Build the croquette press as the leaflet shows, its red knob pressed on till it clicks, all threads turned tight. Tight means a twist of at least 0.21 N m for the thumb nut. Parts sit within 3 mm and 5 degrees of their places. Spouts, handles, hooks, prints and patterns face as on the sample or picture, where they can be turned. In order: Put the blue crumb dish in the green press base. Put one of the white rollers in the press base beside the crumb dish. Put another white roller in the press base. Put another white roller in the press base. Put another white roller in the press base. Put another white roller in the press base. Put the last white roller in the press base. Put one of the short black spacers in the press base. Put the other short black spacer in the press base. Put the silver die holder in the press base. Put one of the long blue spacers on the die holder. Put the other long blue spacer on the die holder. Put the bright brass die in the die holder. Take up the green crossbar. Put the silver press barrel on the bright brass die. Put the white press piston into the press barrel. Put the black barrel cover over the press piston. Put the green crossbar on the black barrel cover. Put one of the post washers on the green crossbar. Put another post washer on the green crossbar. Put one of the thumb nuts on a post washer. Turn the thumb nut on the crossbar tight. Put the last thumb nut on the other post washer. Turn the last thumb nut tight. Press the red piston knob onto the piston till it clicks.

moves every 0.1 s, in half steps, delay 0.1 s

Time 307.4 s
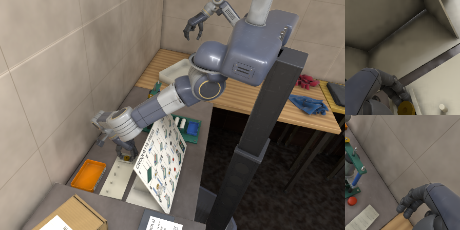C540 R544632578500600500403500477042t515518625i524576625m507575625r490541566l478539559e624623555 L467736437500600500401500512029t515476624i524432625m506432625r490459566l479461560e475641394

Lt500497500i500504500m500505500
Lt499497500i500504500m500505500
Lt499501500i499500500m500505500
Lt500493498i499502499m500503498l500500499
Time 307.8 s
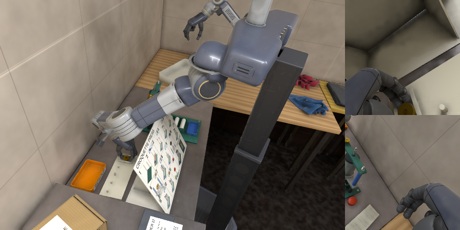C540 R544632578500600500403500477042t515518625i524576625m507575625r490541566l478539559e624623555 L467736437500600500401500512024t515475624i524435625m506437626r490459566l479461560e475641394

Lt502484496i499506498m500505497r500500497l500500497
Ll501500497
L503498497t501486497m500506498r500500497
L503488497i499507498r500500497l501499498
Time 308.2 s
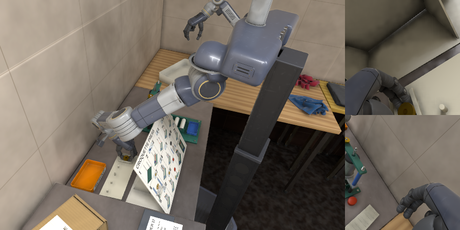C540 R544632578500600500403500477042t515518625i524576625m507575625r490541566l478539559e624623555 L467736437500600500401500512022t515473624i524435625m506436625r490459563l479461557e475641393

L501478498t501486496i499508498m500507497l501500498
L501474498t501485496r500500497l500500498e492484491
L501476498l500500498e492484491
L500484497t502483495i499509497m499508497r499500497l500500498e495490493
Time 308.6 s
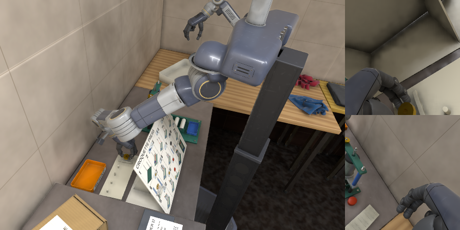C540 R544632578500600500403500477042t515518625i524576625m507575625r490541566l478539559e624623555 L467731437500600500401500512021t515473624i524436625m506437625r491459560l479460554e474638391

Lt502481494i498510497m499509496l500499498
Lt502480494r500499498l500499498
Lm500509497
L501494498500498500500r500499499l500499499
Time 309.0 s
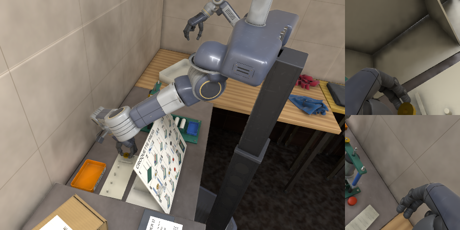C540 R544632578500600500403500477042t515518625i524576625m507575625r490541566l478539559e624623555 L467730437500600500401500512021t515472624i523436625m506437625r490459557l479459552e474638390

L502472501500488500500
L502448501502478501500
L502436504502470501500r500499499
L505434509500464500500e502478457
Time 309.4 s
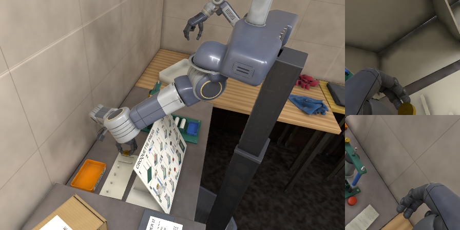C540 R544632578500600500403500477042t515518625i524576625m507575625r490541566l478539559e624623555 L467721438499600500400499497021t516472624i523436625m506437625r490458556l478458551e474635383

L506436515500462497500e502478463
L507438519501462498500e503482466
L509440526500462500500
L510442532500462500500
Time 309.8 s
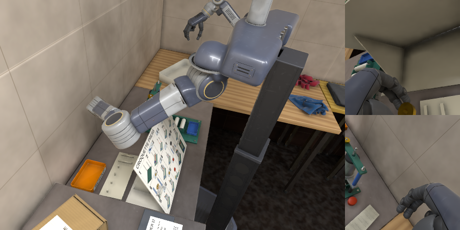C540 R544632578500600500403500477042t515518625i524576625m507575625r490541566l478539559e624623555 L468709442500600500404500472021t516472624i523436625m506437625r490458556l478458551e475631374

L512446536500464500500
L512450539500464500500
L512454544500462500500e498490493
L514458548500462500500e496490499
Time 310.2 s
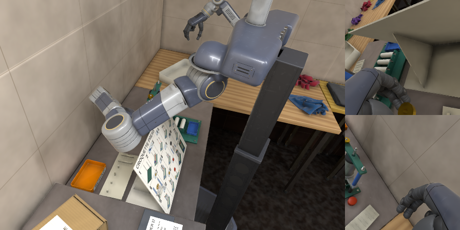C540 R544632578500600500403500477042t515518625i524576625m507575625r490541566l478539559e624623555 L470697451500600499416500446021t516472624i523436625m506437625r490458556l478458551e475629371

L516462553500462500500e495492503
L516464553500462500500e494494508
L518466554500464500500e492494509
L518466554500464500500e488490514
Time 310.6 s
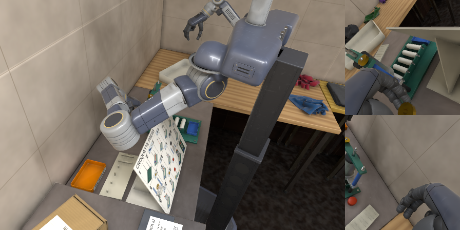C540 R544632578500600500403500477042t515518625i524576625m507575625r490541566l478539559e624623555 L474689462500600499435499424021t516472624i523436625m506437625r490458556l478458551e474627373

L518466554501462498500e486486517
L516466553503462500500
L516466553502462501500
L518466554500462500500
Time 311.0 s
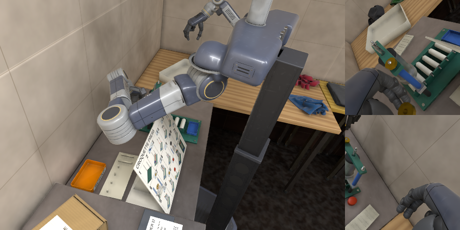C540 R544632578500600500403500477042t515518625i524576625m507575625r490541566l478539559e624623555 L477682475500600499459499409021t516472624i523436625m506437625r490458556l478458551e470623377

L518464554500462500500
L516464553501462498500
L516466553501462498500e480476549
L516466553500462500500
